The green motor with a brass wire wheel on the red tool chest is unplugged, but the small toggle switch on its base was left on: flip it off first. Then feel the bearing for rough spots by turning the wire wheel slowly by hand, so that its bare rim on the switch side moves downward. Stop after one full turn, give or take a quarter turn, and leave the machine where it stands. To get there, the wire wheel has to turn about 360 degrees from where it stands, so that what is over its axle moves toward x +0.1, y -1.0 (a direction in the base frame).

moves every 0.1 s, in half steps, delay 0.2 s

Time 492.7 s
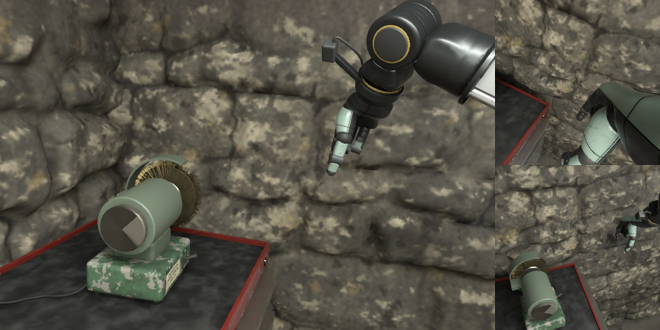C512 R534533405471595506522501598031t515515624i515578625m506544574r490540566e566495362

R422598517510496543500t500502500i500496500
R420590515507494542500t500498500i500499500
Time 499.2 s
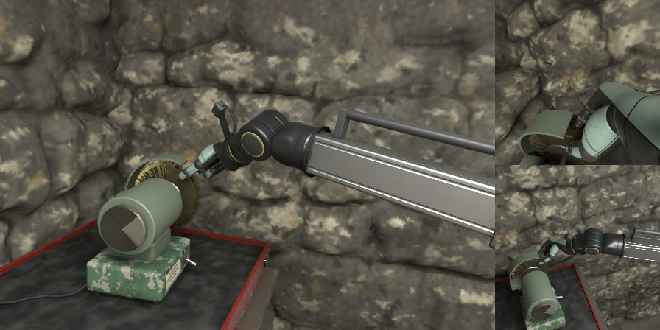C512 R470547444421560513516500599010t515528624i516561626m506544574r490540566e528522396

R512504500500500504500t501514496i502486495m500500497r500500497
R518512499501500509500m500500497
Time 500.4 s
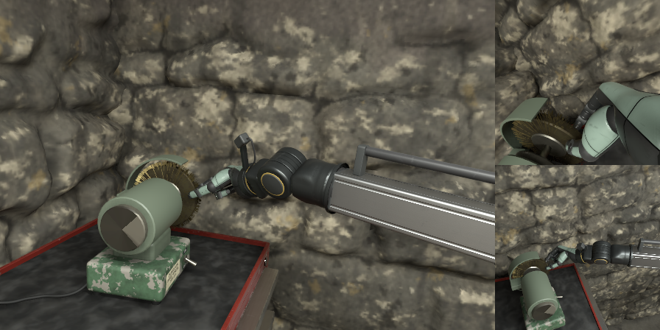C512 R476558443413547514516500599009t515529624i516560625m506544564r490543556e538538394

R497542502502500515500
R492538502503500512500
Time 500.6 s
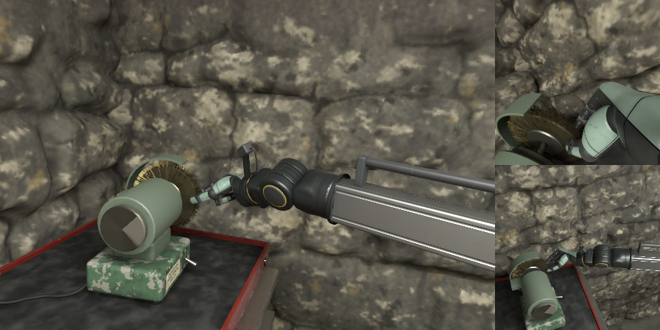C512 R476561443412544514516500599009t515529624i515561625m506545563r490544555e538540393

R488538503503500512500
R483536503501500513500
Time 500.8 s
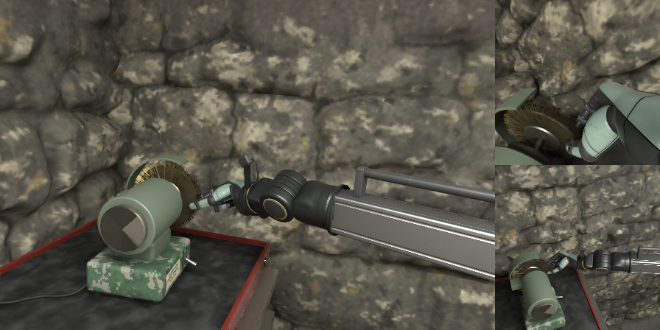C512 R476565443410540515516500599009t515529624i515561625m506545563r490544555e539547393

R480536505502500515500
R478532506502500515500
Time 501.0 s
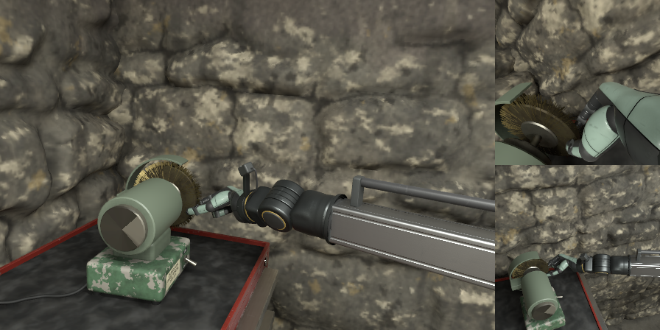C512 R474567444408537515516500599009t515529624i515561625m506545563r490544555e538551393

R475528506503500512500
R475522506502500511500
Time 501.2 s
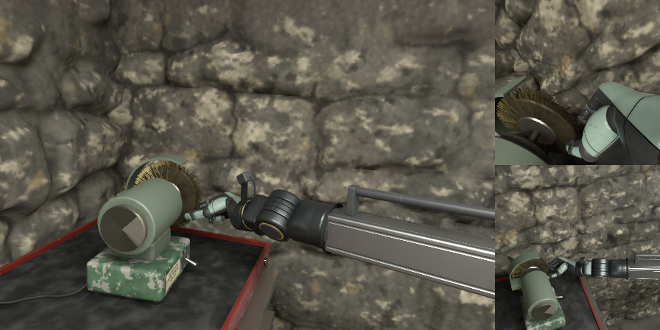C512 R473569444407534515516500599009t515529624i516560625m506545563r490544555e537553394

R477518505502500511500t502511497i502490497
R481512504501500509500t501504499i501497499
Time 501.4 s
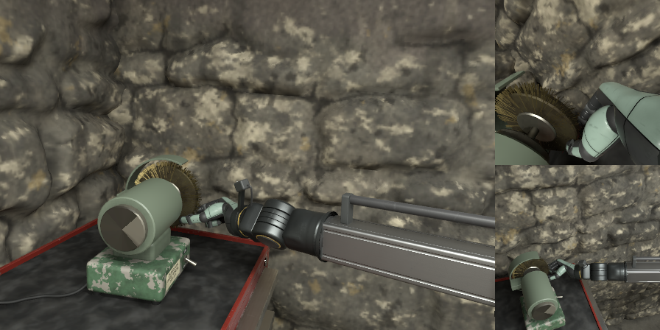C512 R471572444406530516516500599009t515529624i516560625m506545563r490544555e535558394

R488508503t500499500i500501500
R492504502500500504500
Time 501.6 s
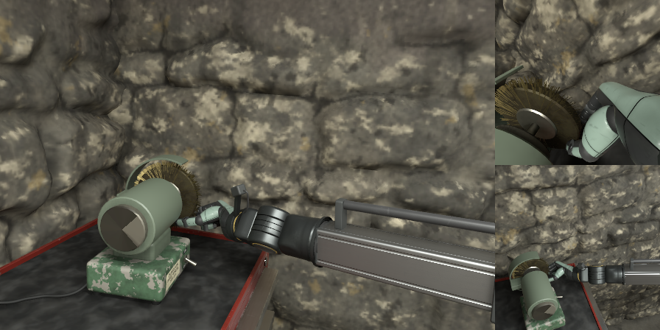C512 R469573445405528516516500599009t515528624i516561625m506545563r490544555e534559394

Rt500499500
R507496500499500498500t500499500i500501500
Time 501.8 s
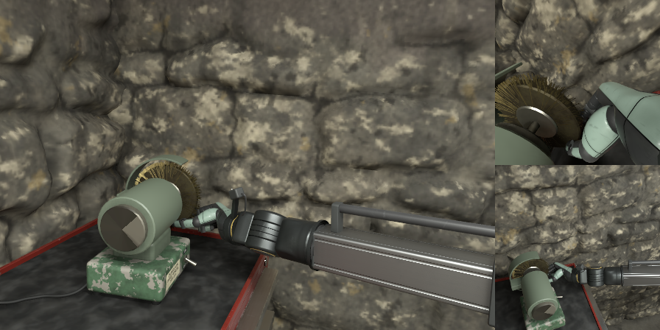C512 R468574445405526516516500599012t515527624i516562626m506545563r490544555e533561395

R521490499499500494500t500497500i499503500
R542472496498500485500t500494500i499509500m500499503r500499503
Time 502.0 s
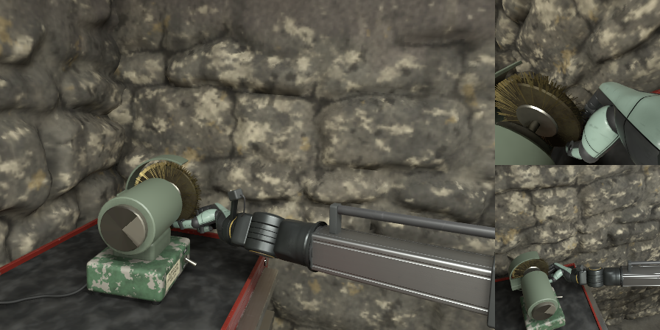C512 R467574445405526516516500599012t515527624i516563626m506545563r490544555e533562395

R554450493496500479500t500494500r500499505
R556424492494500471500t500497500i500506500m500499507r500499505
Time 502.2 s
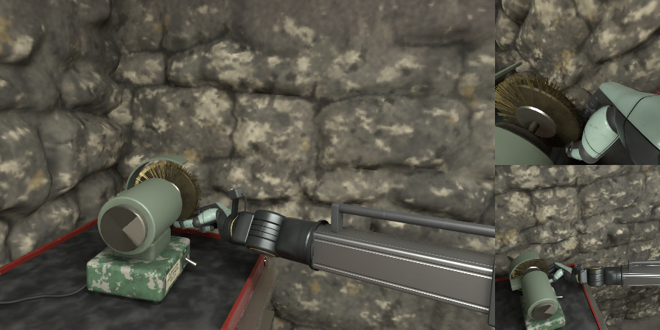C512 R470573445405529516516500599016t515524624i515566626m506545564r490543556e534560394

R542400493494500466500m500500505r500499505
R519390496494498464500t500501500m500500504r500499505
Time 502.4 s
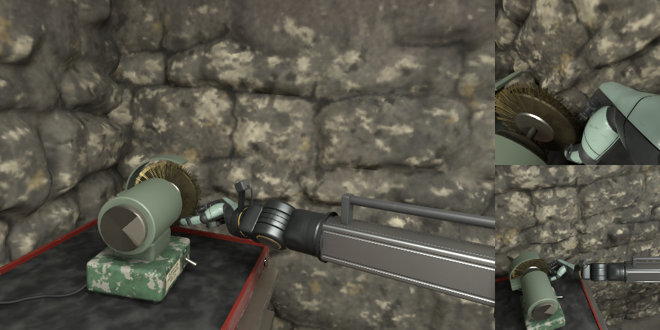C512 R474569444408535516517500599022t515521624i515571626m506544567r490543560e538553394

R493388500494498464500m500500502r500499504
R472402503495498468500m500500502r500499503
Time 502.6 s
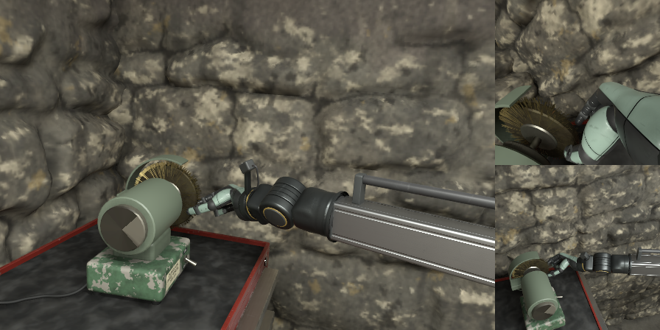C512 R477563444410542515517500599022t515521624i515572626m506544570r490542562e539548393

R459422506495500473500t500501500i500497500m500500504r500499502
R462448507496500481500t500505500i500494500m500500503
